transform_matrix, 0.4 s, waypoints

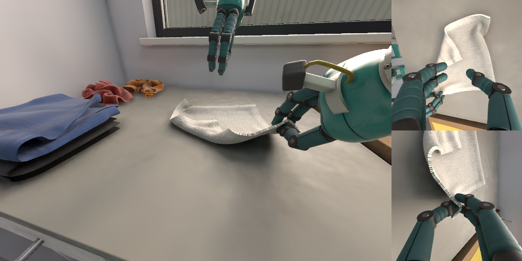R 434 -85 860, 70 19 -69, 71 -7 70, 0, tips 0 -6 146, 12 4 147, -12 4 148. L 536 52 946, -23 11 -97, 96 -12 -25, 35, tips 0 27 145, 12 -26 147, -12 -25 146. Base. Head 14 32. Camera 189 22 978, 83 21 -52, 25 -97 0
right matrix: -0.088 0.713 0.696 0.434 0.979 -0.067 0.192 -0.085 0.183 0.698 -0.692 0.860; gripper: 0.000; thumb: 0.000 -0.006 0.146; index: 0.012 0.004 0.147; middle: -0.012 0.004 0.148
left matrix: 0.139 0.962 -0.233 0.536 0.987 -0.116 0.113 0.052 0.081 -0.245 -0.966 0.946; gripper: 0.035; thumb: 0.000 0.027 0.145; index: 0.012 -0.026 0.147; middle: -0.012 -0.025 0.146
base: 0.000 0.000 0.000
head: 0.250 0.550

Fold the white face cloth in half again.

right matrix: -0.086 0.720 0.688 0.434 0.978 -0.072 0.197 -0.086 0.191 0.690 -0.698 0.860; thumb: 0.000 0.026 0.123; index: 0.012 -0.021 0.132; middle: -0.012 -0.025 0.131
left matrix: 0.293 0.870 -0.396 0.549 0.956 -0.253 0.151 0.036 0.032 -0.423 -0.906 0.934; gripper: 0.036; index: 0.012 -0.027 0.147
head: 0.252 0.549
